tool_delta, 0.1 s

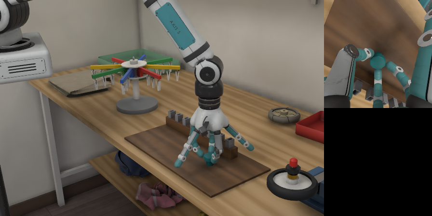R 109 567 1067, 0 100 0, -35 0 94, 37, tips 0 -27 146, 113 -37 129, 16 21 147, -16 22 146, -113 -37 129. Base. Camera 1387, -2 36 93, 100 5 0

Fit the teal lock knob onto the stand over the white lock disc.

R500500501500500500492t500504500i499500501m497496500r503496500l500500500 B500500500
